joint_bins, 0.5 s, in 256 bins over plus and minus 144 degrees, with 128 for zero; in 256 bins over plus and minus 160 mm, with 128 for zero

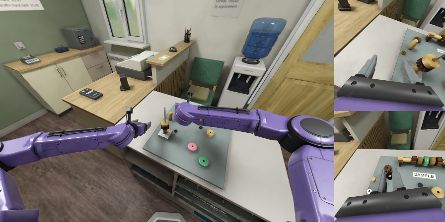R joints 101 28 77 104 13 91 65, 629 -65 182, 84 -8 -54, -10 -100 0, 20. L joints 97 63 72 132 11 69 62, 538 164 128, 81 -15 -57, -17 -98 1, 67. Torso joints 745. Base. Camera 133 5 606, 73 5 -68, 6 -100 0

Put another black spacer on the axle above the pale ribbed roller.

130 131 136 135 139 119 117 0 128 128 128 128 128 128 128 181 128 128 128 128
